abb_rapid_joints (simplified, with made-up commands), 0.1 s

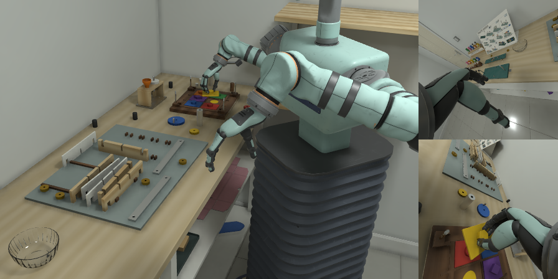R joints -40 31 64 107 115 -98 -20, 99 -597 107, 0 0 -100, 100 9 0, 17, tips 13 23 104, 18 53 105, 4 52 105. L joints 71 88 -42 113 108 -94 74, 483 315 362, 0 0 -100, -100 0 0, 81, tips 13 10 103, 18 -89 104, 3 -90 105. Torso joints 295. Base. Camera 860 995 828, -38 -79 -48, -91 42 2
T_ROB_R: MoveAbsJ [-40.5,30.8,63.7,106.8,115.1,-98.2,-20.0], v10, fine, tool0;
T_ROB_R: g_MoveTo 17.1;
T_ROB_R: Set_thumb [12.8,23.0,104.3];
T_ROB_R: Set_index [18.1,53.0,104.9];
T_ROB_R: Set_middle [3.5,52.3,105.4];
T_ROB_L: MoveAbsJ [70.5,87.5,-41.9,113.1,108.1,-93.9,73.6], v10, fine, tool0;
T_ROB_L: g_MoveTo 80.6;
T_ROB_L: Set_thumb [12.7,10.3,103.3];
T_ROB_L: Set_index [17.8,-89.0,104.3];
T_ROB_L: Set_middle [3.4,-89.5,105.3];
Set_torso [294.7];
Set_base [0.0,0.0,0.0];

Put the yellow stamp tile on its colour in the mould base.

T_ROB_R: MoveAbsJ [-39.3,29.6,67.7,100.6,111.2,-96.8,-20.0], v300, fine, tool0;
T_ROB_R: g_MoveTo 2.2;
T_ROB_R: Set_thumb [13.4,34.4,101.5];
T_ROB_R: Set_index [17.7,47.3,103.2];
T_ROB_R: Set_middle [3.8,46.7,103.3];
Set_base [0.0,0.1,0.0];
